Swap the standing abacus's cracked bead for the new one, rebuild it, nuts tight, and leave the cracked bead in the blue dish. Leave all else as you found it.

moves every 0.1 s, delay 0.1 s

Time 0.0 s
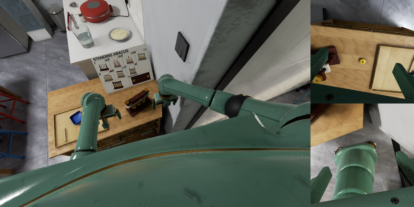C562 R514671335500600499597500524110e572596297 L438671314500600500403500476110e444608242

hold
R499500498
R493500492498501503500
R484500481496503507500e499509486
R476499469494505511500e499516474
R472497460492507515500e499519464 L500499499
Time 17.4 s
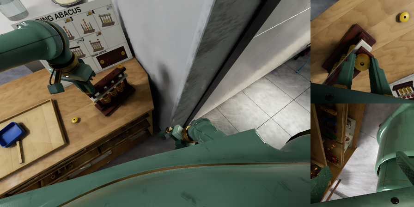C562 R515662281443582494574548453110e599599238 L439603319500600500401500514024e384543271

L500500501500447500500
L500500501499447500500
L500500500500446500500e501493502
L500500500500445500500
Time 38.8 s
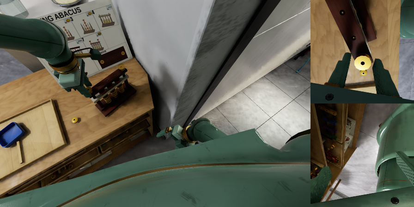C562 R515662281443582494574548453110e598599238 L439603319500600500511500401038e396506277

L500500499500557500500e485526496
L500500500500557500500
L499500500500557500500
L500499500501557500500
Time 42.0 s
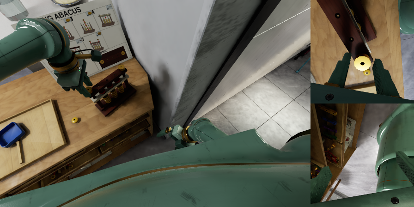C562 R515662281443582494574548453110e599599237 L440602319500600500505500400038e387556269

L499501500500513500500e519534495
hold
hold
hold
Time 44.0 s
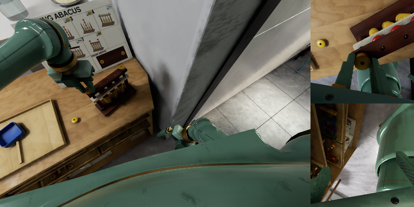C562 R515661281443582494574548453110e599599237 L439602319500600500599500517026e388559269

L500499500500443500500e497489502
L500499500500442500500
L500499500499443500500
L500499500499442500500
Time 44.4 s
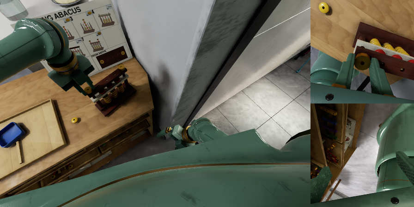C562 R515661281443582494574548453110e599599237 L439602319500600500554500584026e386553269

L500499500500443500500
L500499500500443500500
L499499500499442500500e499490501
L499499500499442500500
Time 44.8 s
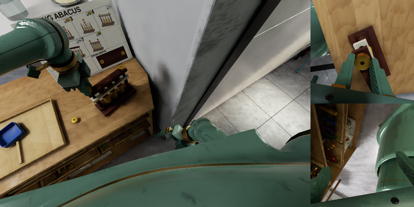C562 R515661281443582494574548453110e599599237 L439602319500600500474500597026e385548270

L500499499500443500500
L500499499500443500500
L500499499499442500500
L500499499499442499500
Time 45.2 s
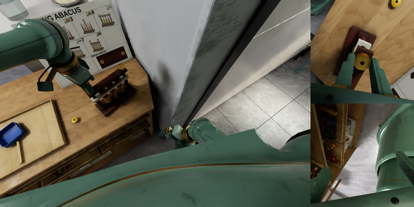C562 R515662281443582494574548453110e599599237 L439602319500600500411500546026e385544271

L500499499500443499500
L500499499500443500500
L500499499499443500500
L501499500499443499500e501493502
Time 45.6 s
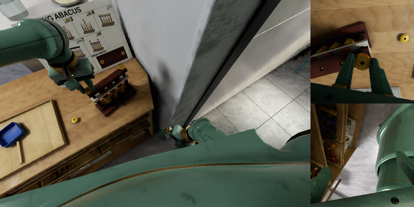C562 R515662281443582494574548453110e599599237 L439602319500600500406500465026e384538272

L501499500500443500500
L500499499500443500500
L500499499500445500500
L500499500500457500500
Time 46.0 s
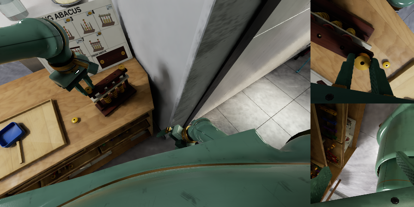C562 R515662281443582494574548453110e599599237 L439602319500600500463500407026e385534273

L501499500500470500500e503485503
L503499499500477500500e511459508
L504499499500479500500e525431513
L502499500500479500500e536426512
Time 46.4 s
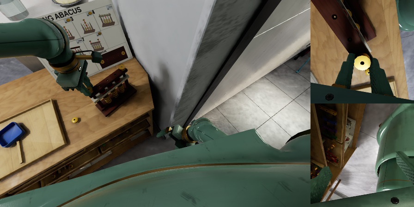C562 R515662281443582494574548453110e599599238 L440602319500600500506500400026e387525274

L499499501500484500500e530450508
L498498502
hold
hold
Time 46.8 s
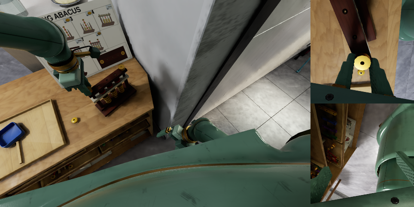C562 R515661281443582494574548453110e599599237 L439602319500600499524499403026e397504277

L501497500
L500494500
L500492500
L500491500
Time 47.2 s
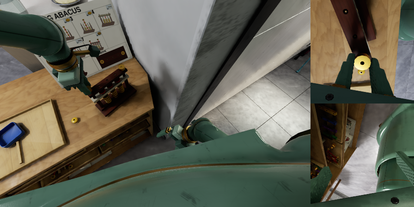C562 R515661281443582494574548453110e599599237 L439600319500600499524499403026e397504277

hold
hold
hold
hold
L499499502501510500500
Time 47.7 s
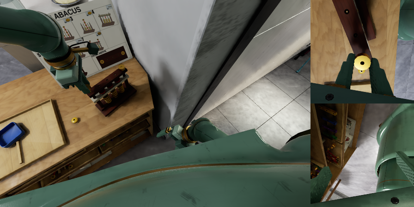C562 R515661281443582494574548453110e599599237 L439598319500600499524500403026e397502276

L497499505501521500500
L495499508500531500500
L493500511500538500500
L493500512500543500500
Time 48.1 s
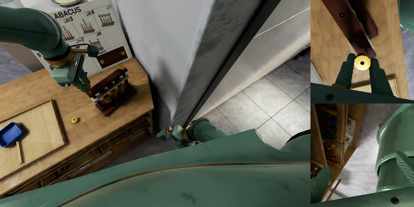C562 R515661281443582494574548453110e599599237 L438598321500600500497500400026e395505276

L492501512500546500500
L491503511501546500500
L489506511501546500500
L487510509500547500500
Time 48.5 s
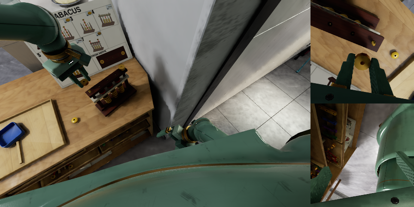C562 R515661281443582494574548453110e599598237 L435599326500600500437500422026e391513276

L485515508500547500500
L482520506501546500500
L480524505501546500500e492523495
L478528504501547500500
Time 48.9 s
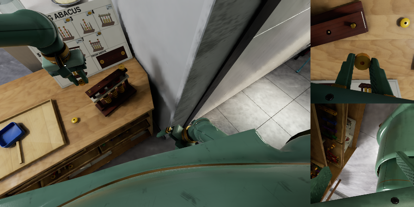C562 R515661281443582494574548453110e599598237 L428605330500600499402500479026e388523275

L477531503501547500500
L476531502501546500500
L476531502501546500500
L477532502501547501500
